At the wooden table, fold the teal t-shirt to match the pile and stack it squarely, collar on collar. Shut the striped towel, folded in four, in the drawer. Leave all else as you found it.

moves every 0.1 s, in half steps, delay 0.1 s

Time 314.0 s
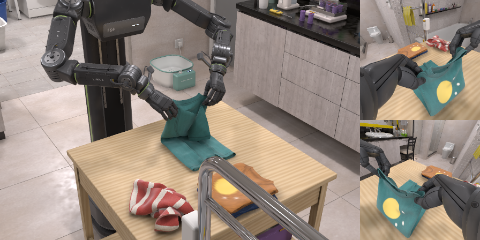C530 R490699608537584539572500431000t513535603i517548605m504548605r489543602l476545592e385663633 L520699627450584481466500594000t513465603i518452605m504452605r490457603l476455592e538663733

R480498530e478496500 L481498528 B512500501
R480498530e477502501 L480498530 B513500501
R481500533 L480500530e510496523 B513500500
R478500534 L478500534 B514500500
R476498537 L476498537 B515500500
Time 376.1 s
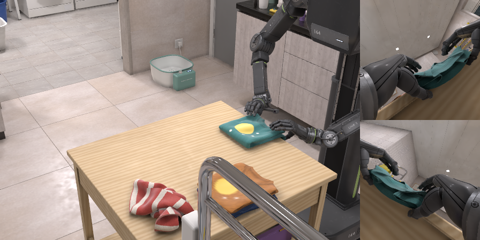C530 R573737660466541415485409462059t513505605i518575605m503577605r490575602l477576591e595694764 L590737632409541503541591499061t513498604i518424605m504425605r490425602l476424591e701706650

R504494505t500510499i500494500m500495500r500495500l500495500 L506494501t500495500i500504500r500503500
R504494505t500503500i500495500m500496500r499496500l500496500 L506494501t500496500i500505500m500504500r500505500l500504500
R504494505t500502500i500495500m500495500 L506494501t500495500i500504500m500503500
Rt500501500i500496500m500495500r500496500l500497500 Lt500495500i500502500r500506500l500505500
R504494502t500502500m500495500 L504494500t500487499i500506500m500504499r500505500l500505500
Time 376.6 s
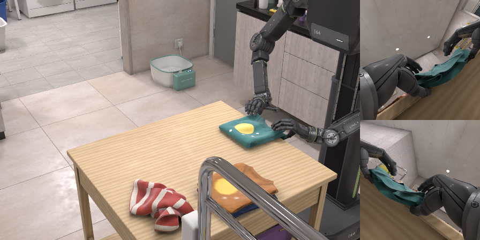C530 R573736660466541415485409462045t513512605i518569605m503571605r489569602l477570592e595694765 L591736633409541503541591498049t513492605i518431605m504431605r490431602l477430592e702706650

R504494502t500504500m500499500r500495500l500495500 Lt500497500i500505500m500505500
Rt500501500i500498500m500498500r500498500l500498500 L504494500i500502500m500502500r500502500l500502500
R501496503t500503500i500498500r500496500l500496500 Lt500495500i500503500m500502500r500505500l500505500
Rt501512498i500493499m500496499r500495500l500496500 Lt500499500i500501500r500501500l501500500
Rt500501500i500499500m500499500r500499500l500499500 Lt500493499i500504499m500502499r500504500l500504500
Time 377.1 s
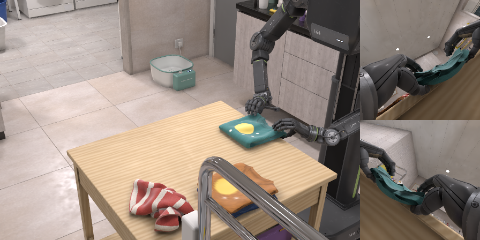C530 R573735661466541415485409462039t513514605i517565605m504566605r489564602l477566592e595694766 L592735632409541503541591498038t513486604i518435605m504436605r490436602l477435592e703706650

R502498501t500507499i500496500m500497500r500496500l500496500 Lt500489498i500508499m500505500r500504500l500504500
R504498502t499497500i500499500m500499500r500500501l500499500 L503498499t501481495i500511498m500506499l500505500
Rt500501500r500497500l500497500 Lt502480494i500512498m500507499r500504500l500504500
R503498504t500508498i500495499m500498499r500497500l500497500 L503498499t501486496m500506499r500504500l500504500
Rt500503500i500496500m500496500r500496500l500496500 L504500500t500494499m500505500r500505500l500505500
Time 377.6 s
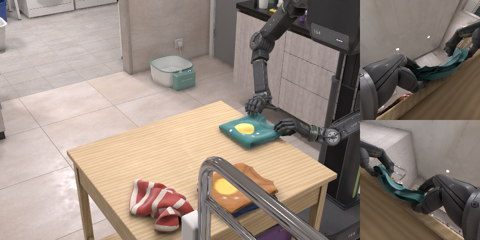C530 R574735661466541415485409462029t513520604i517560605m504563605r490560602l477561592e594693766 L592735632409541503541591498010t514467601i518447604m504442604r490443602l477442592e703706650

R503500504 Lt499502501i500502500m500502500r500505500l500505500
Rt500500502i500497501m500495501r500496500l500496500 L506500501t499502501m500502500r500505500l500504500
R504502505t500502501i500496501 L506500501t500500501i500504499m500502500l500503500
Ri500497500m500496500 L506502501e504498493
Rt500503499i500497499m500499500r500497500l500498500 L504502500t500497499m500502500r500502500
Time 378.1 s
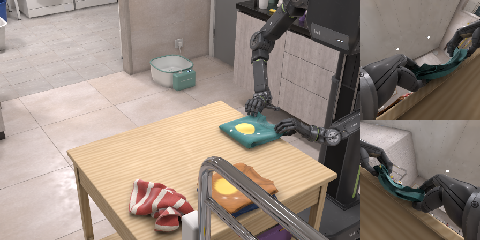C530 R574735662466541415485409462019t513524605i517554606m504557605r490554602l476555592e595693766 L593735632409541503541591498009t514469602i518448604m504447604r490449602l477448592e704705650

Rt501512497i500493498m500497499r500495500l500495500 Lt500497499i500503500r500502500l500502500
R502500501t501518494i500490497m500495498 Lt500498499
Rt502518493i500490497m500495498
Rt502518492i499489496m500495498r500498500l501498500 Lt500496499i499504499m500502500r500502500
Rm500496499
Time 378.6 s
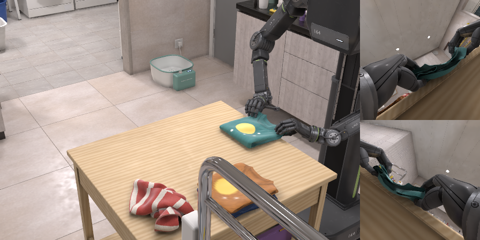C530 R574735662466541415485409462006t514533603i518550605m504552604r490549602l476550592e595693766 L593735632409541503541591499008t514469603i518449605m504448604r489451603l477451592e704705649

Ri499488496
Rt502517492m500496499r500498500l500499500 Lt500495499i500504499l500501500
Rt502518492i500487496 Li500505499m500502500
Ri500487495m500496499l500499500 Lr500502499
Rm500496499l500499500 Lt500494498l500501500
Rt502519492i499487495m500495499r500498500l500499500 Li500506498m500503499l500502500
Ri499487495 Lr500502500
Rl500499500
Rt501520491i499486495r500498499l500499500
Rm501495498l500499500
